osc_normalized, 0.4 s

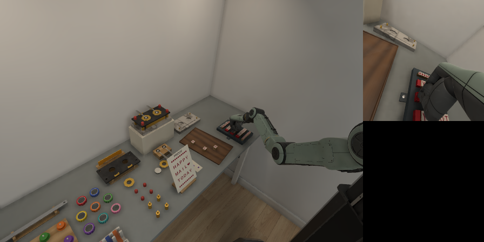R 224 -698 49, 1 -2 -100, 48 -88 3, 0, tips 27 52 97, 24 52 147, 8 52 89, -14 48 80. Base. Camera 572 367 931, 1 -79 -62, -100 -6 5

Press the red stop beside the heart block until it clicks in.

[-0.002, 0.003, -0.063, 0.000, 0.000, 0.000, 1.00, 0.000, 0.000, 0.000, 0.000, 0.000, 0.000, 0.000, 0.000, 0.000, 0.000, 0.000, 0.000, 0.000, 0.000, 0.000]
